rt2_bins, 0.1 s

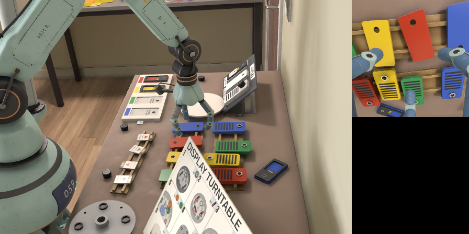R 411 238 100, -1 0 -100, 63 78 -1, 87, tips 0 -52 146, 45 26 147, -44 26 146. Base. Camera 563 -831 803, -15 84 -53, 99 12 -10

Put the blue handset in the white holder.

0 143 121 128 128 128 105 98 128 128 128 128 128 128 128 128 128 128 128 128
